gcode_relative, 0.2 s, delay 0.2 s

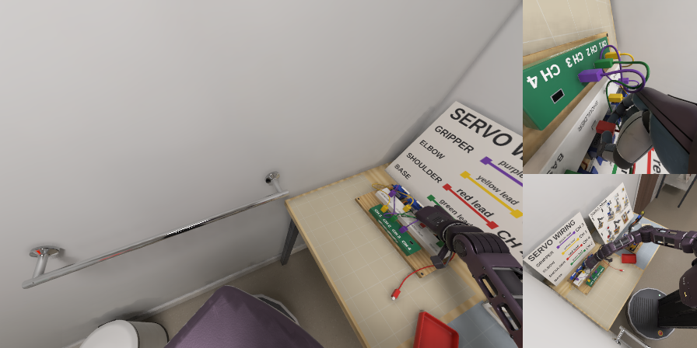R 641 -153 869, 55 -27 -79, 43 90 -1, 4, tips 14 27 90, 15 50 91, 6 38 54, -8 36 47, -18 35 43. Base. Camera 107 49 1430, 46 43 -78, 67 -74 0

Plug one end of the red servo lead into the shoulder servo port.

G91 G1 X0.0 Y0.0 Z0.0 A0.0 B0.0 C0.0 S0.4
